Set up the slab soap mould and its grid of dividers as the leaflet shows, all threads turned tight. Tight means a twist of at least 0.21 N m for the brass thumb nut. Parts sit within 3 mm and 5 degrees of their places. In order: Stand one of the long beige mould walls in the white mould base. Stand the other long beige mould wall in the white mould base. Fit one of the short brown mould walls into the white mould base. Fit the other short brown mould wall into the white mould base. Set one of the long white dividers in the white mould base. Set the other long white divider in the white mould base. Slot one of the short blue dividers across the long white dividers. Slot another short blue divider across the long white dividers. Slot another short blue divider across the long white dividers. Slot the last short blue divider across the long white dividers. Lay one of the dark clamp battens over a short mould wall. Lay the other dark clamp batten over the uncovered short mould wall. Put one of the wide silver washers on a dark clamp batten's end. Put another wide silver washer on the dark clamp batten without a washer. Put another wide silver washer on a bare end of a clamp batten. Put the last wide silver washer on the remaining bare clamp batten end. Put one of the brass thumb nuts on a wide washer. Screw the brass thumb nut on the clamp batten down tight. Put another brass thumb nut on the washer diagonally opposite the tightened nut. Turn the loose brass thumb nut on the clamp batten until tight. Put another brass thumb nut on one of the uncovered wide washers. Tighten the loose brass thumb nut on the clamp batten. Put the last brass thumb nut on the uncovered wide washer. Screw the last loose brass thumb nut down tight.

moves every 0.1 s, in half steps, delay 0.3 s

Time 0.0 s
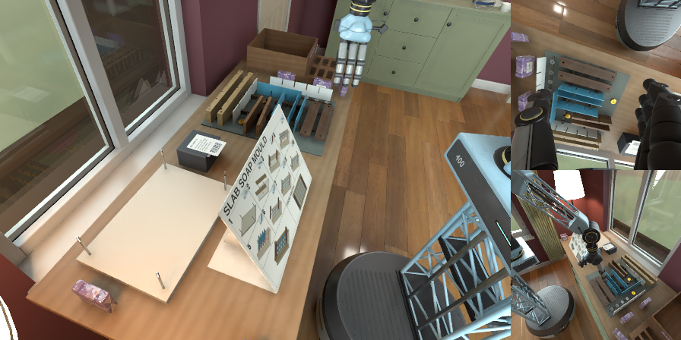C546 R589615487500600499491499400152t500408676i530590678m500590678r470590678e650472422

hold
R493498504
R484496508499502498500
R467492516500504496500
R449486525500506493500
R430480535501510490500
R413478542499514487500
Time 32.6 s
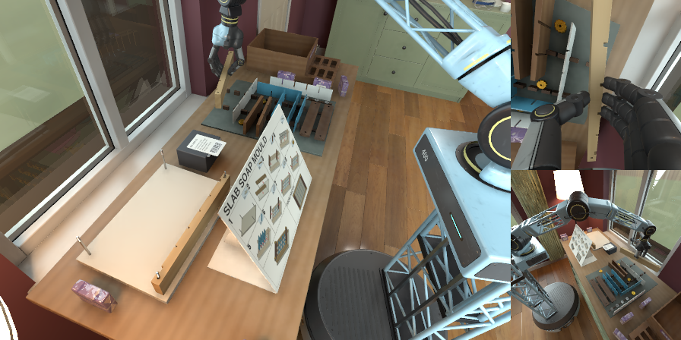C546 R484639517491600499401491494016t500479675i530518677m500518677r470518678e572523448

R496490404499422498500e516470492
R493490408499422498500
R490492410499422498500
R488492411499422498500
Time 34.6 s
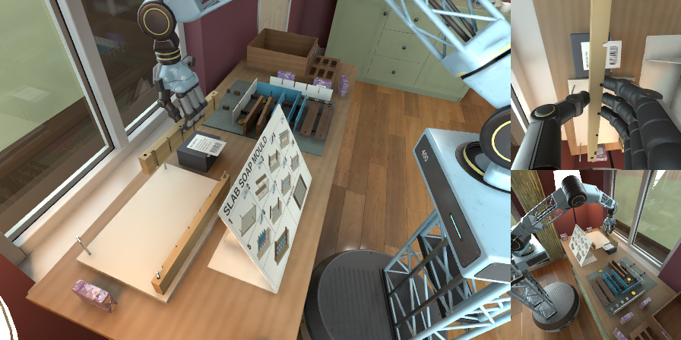C546 R458630418510599496592490462016t500479675i530518677m500518677r470518678e556518428

R478536460
R490530485
R498518497
R500508500
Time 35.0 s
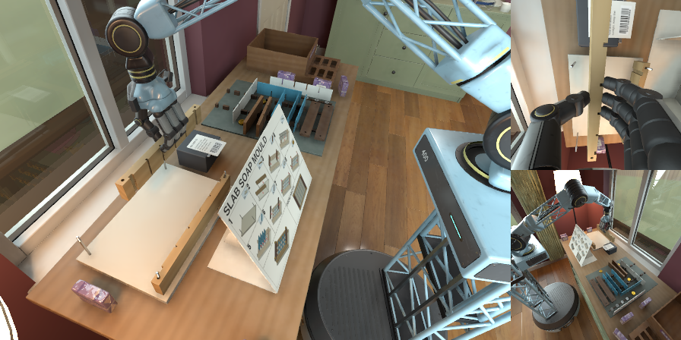C546 R448635402510599496592489463016t500479675i530518677m500518677r470518678e547523420

hold
hold
hold
R493496493
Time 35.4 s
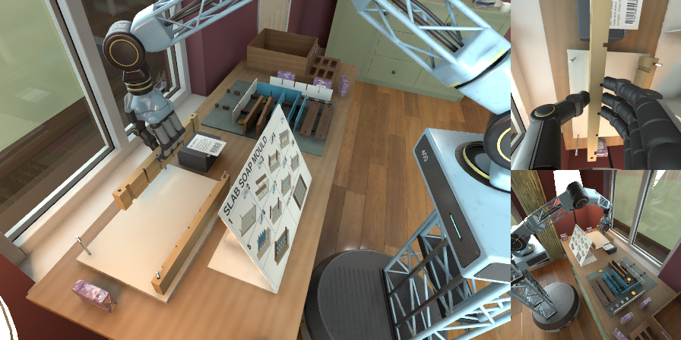C546 R448639401510599496592490463016t500479675i530518677m500518677r470518678e546525420

R484496484
R472498473
R460500462500498500500
R446498449
R438498440
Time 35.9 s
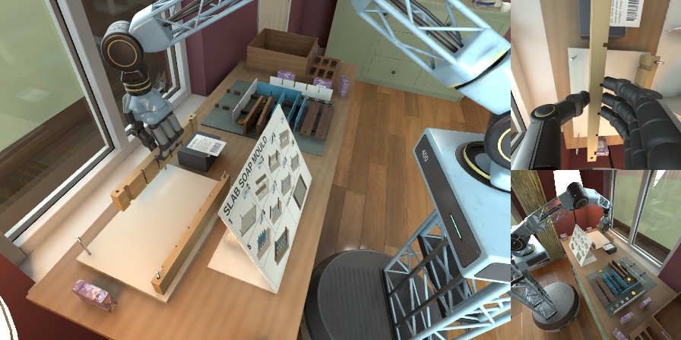C546 R446638399510599496592490463016t500479675i530518677m500518677r470518678e544526418

R436498437498500501500
R439500442
R454502454
R469504468r500484494
